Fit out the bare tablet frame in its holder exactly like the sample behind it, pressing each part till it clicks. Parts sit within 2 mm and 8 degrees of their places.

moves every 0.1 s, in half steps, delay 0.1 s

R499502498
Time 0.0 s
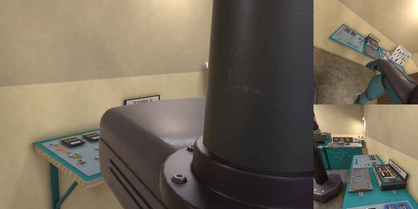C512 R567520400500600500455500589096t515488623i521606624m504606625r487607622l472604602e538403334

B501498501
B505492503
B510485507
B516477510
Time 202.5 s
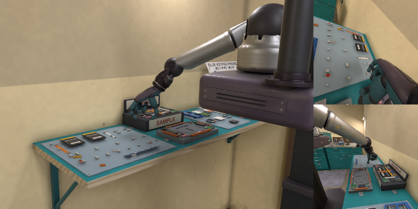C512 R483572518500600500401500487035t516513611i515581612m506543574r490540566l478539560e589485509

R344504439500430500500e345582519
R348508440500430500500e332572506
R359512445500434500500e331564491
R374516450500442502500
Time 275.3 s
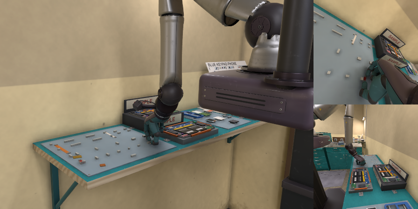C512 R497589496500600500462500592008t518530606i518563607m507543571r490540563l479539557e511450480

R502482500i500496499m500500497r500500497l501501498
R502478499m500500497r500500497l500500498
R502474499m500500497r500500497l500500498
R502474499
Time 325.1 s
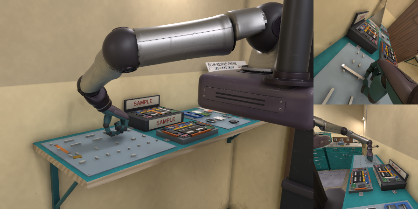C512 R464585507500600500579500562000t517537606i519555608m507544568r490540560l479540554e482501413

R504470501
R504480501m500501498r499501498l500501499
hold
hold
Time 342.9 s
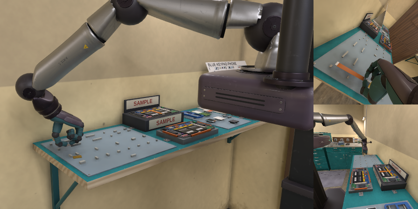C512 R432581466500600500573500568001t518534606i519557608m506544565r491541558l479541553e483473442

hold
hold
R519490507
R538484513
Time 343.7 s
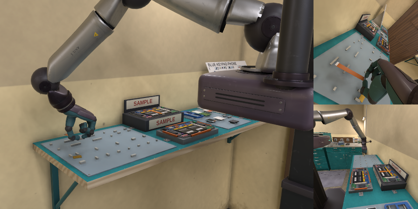C512 R446577472500600500573500568001t518534606i519557608m506544565r490541558l478541552e487460446

R647490563
R650492562
R652492562500502498500e543440533
R652494562e540448528
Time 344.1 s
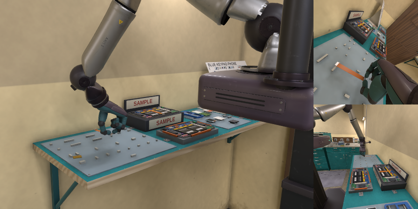C512 R471576483500600500574500568001t518534606i519557608m506544565r490541558l478541552e495448453

R651494564e538456528
R651496564500502500500e538462530
R649496564e537470532
R650496562500502500500e534476531
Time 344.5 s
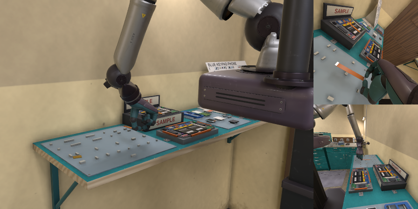C512 R496575494500600500574500567001t518534606i519557608m506544565r490541558l478541552e502440458

R650496562e532484530
R652498562500504500500e527492531
R649500564e521500532
R648502561
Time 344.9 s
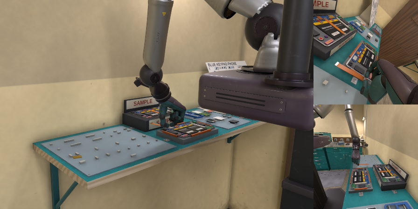C512 R521575505500600500575501566001t518534606i519557608m506544565r490541558l478541552e507438463

R636504556
R620506548500502498500
R590510537
R560512523
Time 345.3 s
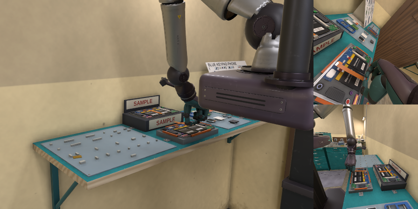C512 R542576514500600499576500565001t518534606i519557608m506544565r490541558l478541552e508442469

R532510512
hold
hold
hold
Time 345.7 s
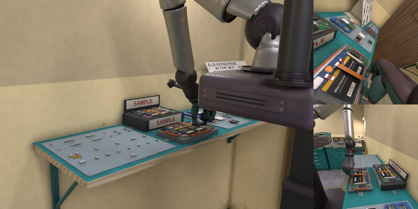C512 R545578515500600500576500565001t518534606i519557608m506544565r490541558l478541552e506444469

hold
hold
R500500498
R500502498
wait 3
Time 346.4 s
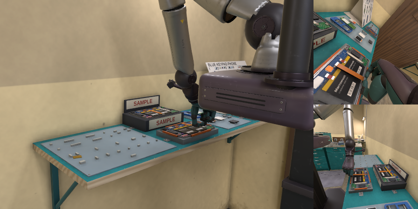C512 R545578515500600500576500565001t518534606i519557608m506544565r490541558l478541552e506445469

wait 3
R500508500500498500500
R500516500500496502500e472528487
R500518498e470532487
R500514498e476524488
Re491512496
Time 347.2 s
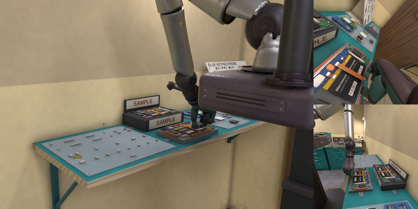C512 R545580515500600499575500566001t518534606i519557608m506544565r490541558l478541552e502449467

hold
R504500501
hold
hold
hold
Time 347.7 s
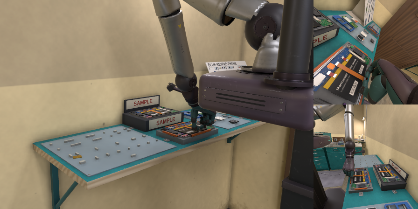C512 R545581515500600499575501566001t518534606i519557608m506544565r490541558l478541552e502449467

hold
Rt500503499i500497499r500501500
R502498499t500501500i500499500
Rt500499500i500501500r500499500
Rt500497500i500504500r500499500
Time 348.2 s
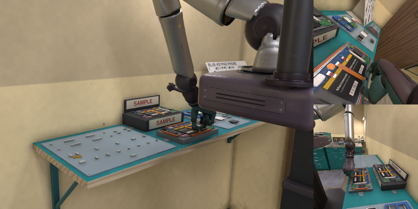C512 R545581515500600499575501566001t518534606i519557608m506544565r490542558l478541552e502449467

Rt500496500
Rt500498500i499505500m500499504r500500502l500499502
Rm500500506r500498503l501498503
Rm500500506r500499506l500499505
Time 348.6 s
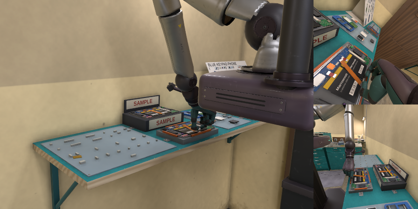C512 R545581515500600499575501566007t518531606i518562608m506543568r490540559l478540554e502449467

Rm500500505
Rm500500502l500500503
R502498500m500500502r500500502
R502494499m500500502r500500502l501500501
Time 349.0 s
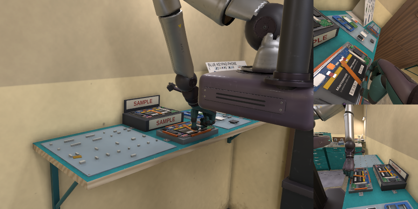C512 R545581515500600499575501566007t518531606i518563608m506543572r490540564l478539558e502449467

R502488499l501500501
R502480499r500501501
R502474500
R502480499
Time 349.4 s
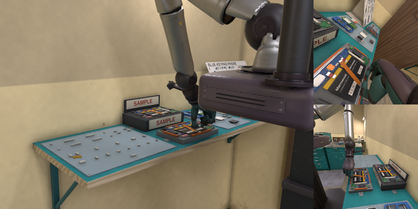C512 R545578515500600500575501566007t518531606i518563608m506543574r490540566l479539559e504446468

R502488499
hold
hold
hold
R500500502500492500500t500497500i500503500
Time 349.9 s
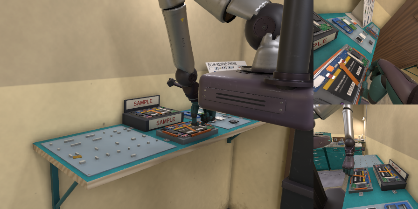C512 R545577515500600499575501566007t518531606i518563608m506543574r490540566l479539559e505444468

R497500505502482500500e471518476
R494500509502474500500
R496502507500468500500
R494504509500466500500
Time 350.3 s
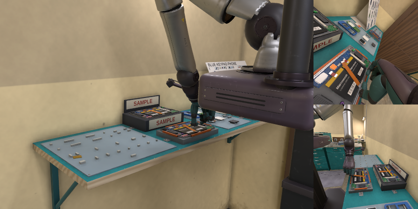C512 R544577516500600500566500575011t518529606i518566608m506543574r490540566l479539559e502446465

R493504511500462500500
R487506518500448500500
R480508522500430500500
R475510527501418502500
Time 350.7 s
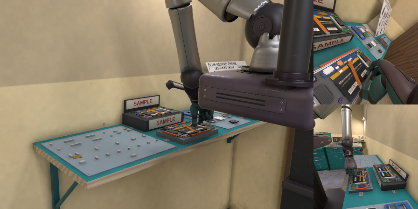C512 R543578518501600500547500588011t518528606i518566608m506543574r490540566l479539559e511443473

R473512526501414502500
R475512525501420502500
R481510520500430502500
R486508515500446502500
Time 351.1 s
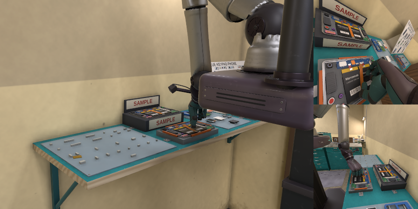C512 R537580523500600500496500600011t518528606i518566608m506543574r490540566l479539559e529442489

R493506511500464500500
R497504503500480500500
hold
R500500498
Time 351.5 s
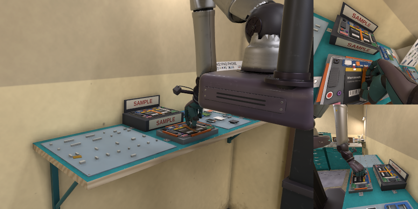C512 R536581525500600500480500598011t518528606i518566608m506543574r490540566l479539559e535443492

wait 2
R502502500
R502506500
R500508500
R500506498
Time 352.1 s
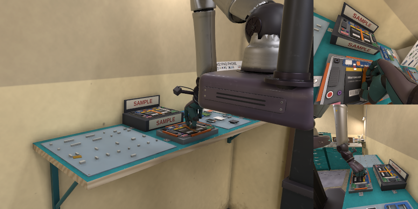C512 R536582525500600500480500598011t518528606i518566608m506543574r490540566l479539559e535444492

R500504498
R500504498502498500500
R502504499502488500500
R502504499500476500500i499500500
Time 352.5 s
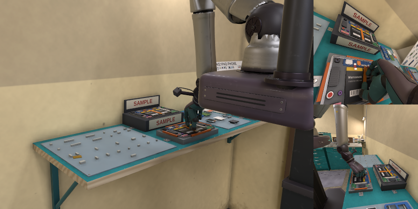C512 R536583525500600500479500598011t518528606i518565608m506543574r490540566l479539559e535444493

R502502499500468500500
R502502499500464500500
R502502499500464500500
R502502499500466500500t499500501
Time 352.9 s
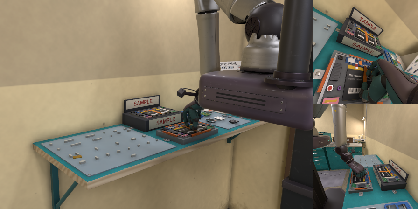C512 R536583525500600501465499594011t518528606i517565607m506543574r490540566l479539559e539444495

R502502499500476500500
hold
R502496499
R502490499498498500500t499499501i499501501
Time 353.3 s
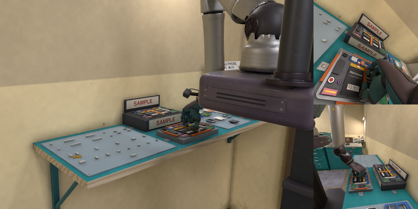C512 R536583525500600501451499587011t517529606i517565607m506543574r490540566l479539559e545444497

R502480499
R500472498t500499500
R500476498t501500499i500499499
hold
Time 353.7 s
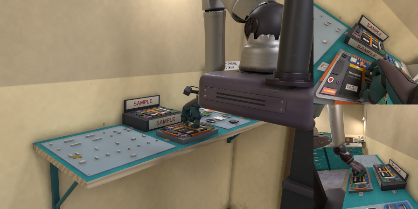C512 R536580525500600500450500587012t517528607i517566608m506543574r490540566l479539559e546440495

Ri500499500
hold
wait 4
R502502499501492502500
R500504498501482502500
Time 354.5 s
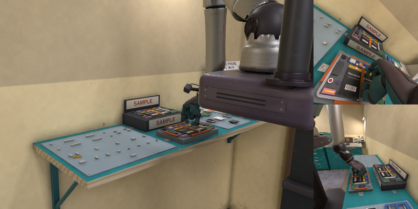C512 R536579525500600500450500587011t518528606i517566608m506543574r490540566l479539559e546440494

R502510499500468500500
R500512498500458500500
R500512498500460500500
R502508500500470500500
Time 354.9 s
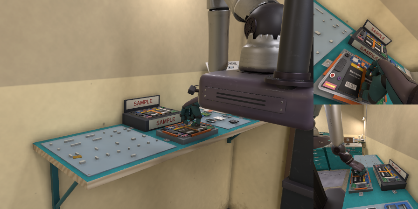C512 R536580525500600500435500576011t518528606i517566608m506543574r490540566l479539559e553442497

R500504498500482500500
hold
hold
hold
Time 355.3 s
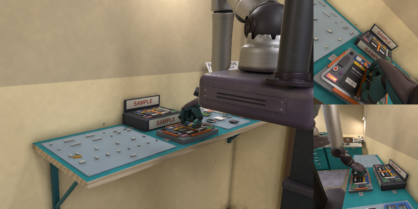C512 R536581525500600500427500568011t518528606i517566608m506543574r490540566l479539559e555443498

hold
R500502498
R500504498500502500500
R500506498
R500506500500502500500
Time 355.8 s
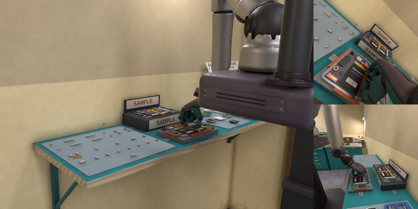C512 R536582525500600500428500569011t518528606i517566608m506543574r490540566l479539559e555443499

R500506500500508500500
R502506499500514500500
R503510497i500501500
R503518497
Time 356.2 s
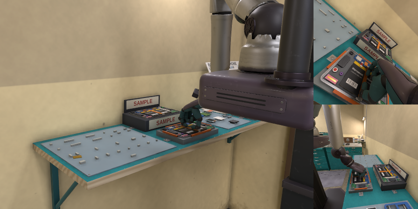C512 R536583525499600500431499573011t518528606i518565607m506543574r490540566l479539559e553444499

R503526497
R503532497t500500501
R502534499
R502530499t500505500i500495500m500500498r500500499l500500499
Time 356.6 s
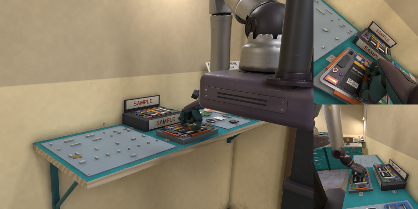C512 R536583525499600501432499573011t517529604i518566605m506543574r490540566l479539559e553445499

R502516499t501512497i501489497m500500497r500500497l500500497
R502502499t502518494i503483494m500500497
R504496499m500500497r500500497
R502490500t501506499i501493500m500500497r500500497l501501498
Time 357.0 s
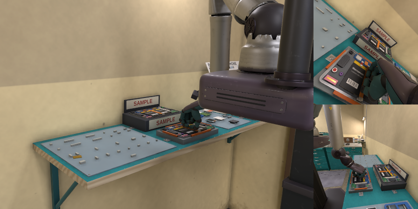C512 R536584525500600500432500573000t518541601i520554601m506543571r490540563l479539556e553445499

R502472500t500499501i499501502m500500497l501501498
R500458500t499486505i498512506m500501503r500500502l500500502
R500460500t499487505i498512505l500499502
hold
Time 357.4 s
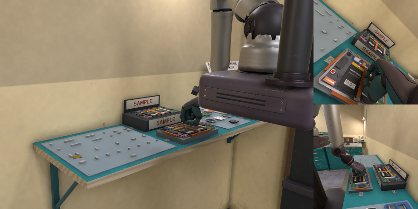C512 R536578526500600500432500573006t518532606i518563607m506544571r490540563l479540557e554440496

Rt499496501m500500503r500500502l500500502
R502498499t500499500r500500502l500500502
hold
Rr500500501l500500501
hold
R500502498
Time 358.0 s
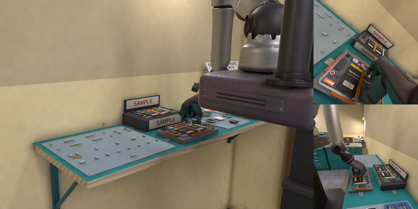C512 R536578526500600500432500573011t517528607i518566608m506544574r490540566l478539559e555439496

R499514496502492500500
R499528494502484500500
R499530494500484500500
R501522496
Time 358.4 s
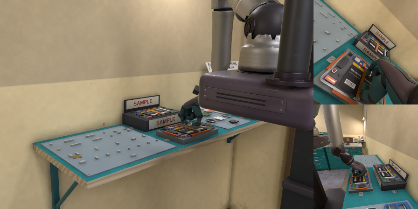C512 R536581525500600500428500569011t517528607i518566608m506544574r490540566l478539559e555442498

R500512498500496500500
R500506498
R500502498500508500500
R500502498500518500500
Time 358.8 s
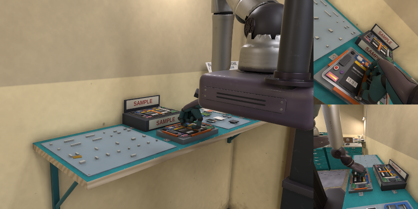C512 R536583525500600500426500568011t517528607i518565608m506544574r490540566l478539559e555444499

R500504498
R501508496500510500500
R501510496i499501501
R503514497
